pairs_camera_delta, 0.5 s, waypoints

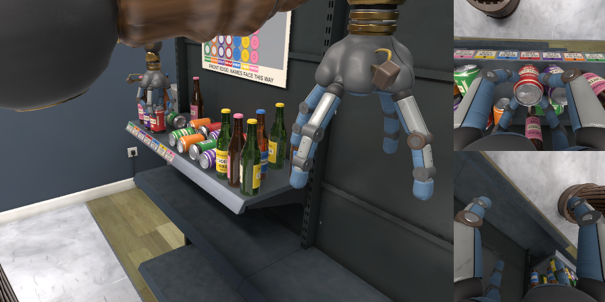R 188 11 511, -1 92 38, -57 -32 76, 195, tips 0 -110 179, 109 0 179, 0 109 179, -109 0 179. L -304 -172 1458, -1 93 38, -99 -7 13, 59, tips 0 37 178, 40 0 178, 0 -41 178, -39 0 178. Base. Camera 502, 1 -92 -38

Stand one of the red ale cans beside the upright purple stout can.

R: position x=+0 y=+0 z=-1 rotation rx=+0.0 ry=+0.0 rz=-0.1 | L: position x=-1 y=+3 z=+1 rotation rx=+0.1 ry=+0.5 rz=+0.0 grip=+3 thumb thumb_x=+0 thumb_y=+2 thumb_z=+0 index index_x=+1 index_y=+0 index_z=+0 middle middle_x=+0 middle_y=-1 middle_z=+0 ring ring_x=-1 ring_y=+0 ring_z=+0 | base forward=+0 left=+0 turn_left=+0.0
